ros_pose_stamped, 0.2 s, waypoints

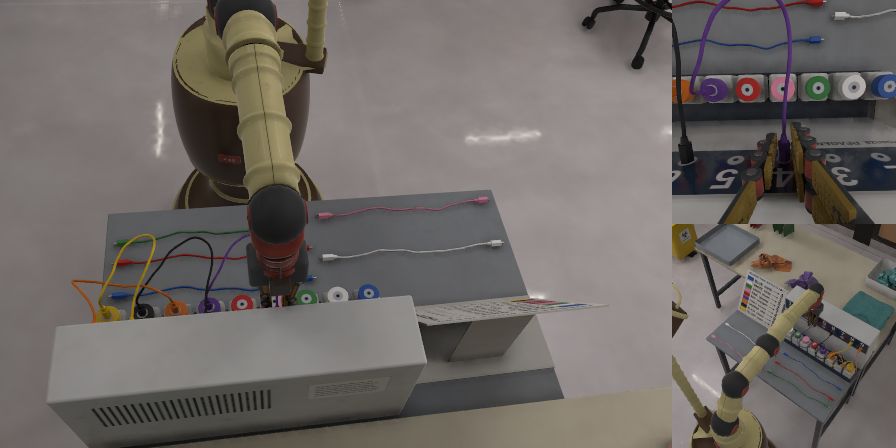R 762 218 938, 0 0 -100, -26 97 0, 18. Base. Camera 1243 291 1904, -57 1 -82, -10 99 8
pose: {position: {x: 0.7619, y: 0.2177, z: 0.9384}, orientation: {x: 0.130, y: -0.991, z: -0.001, w: 0.000}}
gripper: {position: 0.0176}
base: {forward: 0.0000, left: 0.0000, turn_left: 0.000}

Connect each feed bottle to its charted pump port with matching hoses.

pose: {position: {x: 0.7600, y: 0.2178, z: 0.9463}, orientation: {x: 0.131, y: -0.991, z: 0.000, w: -0.005}}
gripper: {position: 0.0274}
base: {forward: 0.0004, left: -0.0005, turn_left: 0.000}
